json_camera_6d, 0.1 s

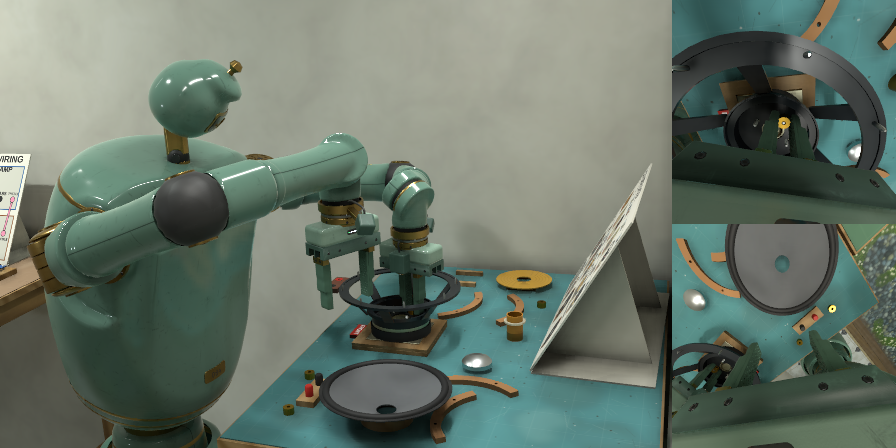R 17 110 1283, 7 96 27, -79 22 -57, 68. L 142 151 1511, 7 96 27, 75 13 -64, 15. Base. Camera 616, -7 -96 -27
{"right": {"position": [0.017, 0.110, 1.283], "rotation": [0.603, 0.173, -0.779, -0.795, 0.216, -0.567], "gripper": 0.068}, "left": {"position": [0.142, 0.151, 1.511], "rotation": [0.653, -0.247, 0.716, 0.754, 0.128, -0.644], "gripper": 0.015}, "base": [0.000, 0.000, 0.000]}

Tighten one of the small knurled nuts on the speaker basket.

{"right": {"position": [0.018, 0.110, 1.283], "rotation": [0.603, 0.174, -0.779, -0.795, 0.216, -0.567], "gripper": 0.068}, "left": {"position": [0.143, 0.151, 1.511], "rotation": [0.653, -0.247, 0.716, 0.754, 0.128, -0.644], "gripper": 0.029}, "base": [0.000, 0.000, 0.000]}
